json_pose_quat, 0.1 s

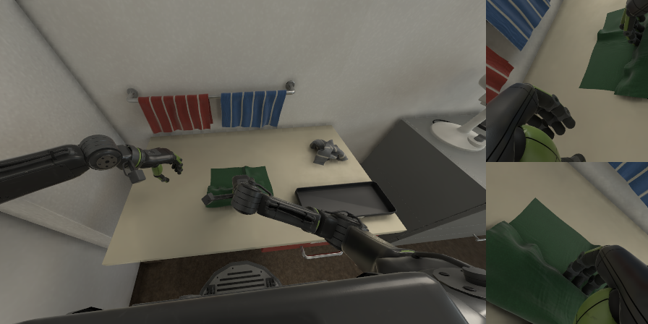R 394 -20 798, 3 0 -100, 100 -1 3, 61, tips 16 8 124, 21 84 125, 4 84 125, -13 81 122, -28 80 109. L 450 210 887, 1 0 -100, -70 71 -1, 31, tips 15 -24 125, 21 -70 125, 4 -70 125, -13 -70 122, -27 -73 110. Base. Head -6 50. Camera 98 -6 1357, 63 -6 -77, -10 -100 0
{"right": {"position": [0.394, -0.020, 0.798], "rotation": [0.010, 0.710, 0.704, 0.012], "gripper": 0.061, "thumb": [0.016, 0.008, 0.124], "index": [0.021, 0.084, 0.125], "middle": [0.004, 0.084, 0.125], "ring": [-0.013, 0.081, 0.122], "little": [-0.028, 0.080, 0.109]}, "left": {"position": [0.450, 0.210, 0.887], "rotation": [0.004, -0.380, 0.925, -0.003], "gripper": 0.031, "thumb": [0.015, -0.024, 0.125], "index": [0.021, -0.070, 0.125], "middle": [0.004, -0.070, 0.125], "ring": [-0.013, -0.070, 0.122], "little": [-0.027, -0.073, 0.110]}, "base": [0.000, 0.000, 0.000], "head": [-0.099, 0.880]}

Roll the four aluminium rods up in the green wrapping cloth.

{"right": {"position": [0.392, -0.020, 0.797], "rotation": [0.009, 0.710, 0.704, 0.011], "gripper": 0.047, "thumb": [0.016, 0.023, 0.123], "index": [0.021, 0.076, 0.125], "middle": [0.004, 0.078, 0.124], "ring": [-0.012, 0.078, 0.122]}, "left": {"thumb": [0.015, -0.023, 0.125], "ring": [-0.013, -0.071, 0.122]}, "head": [-0.097, 0.879]}
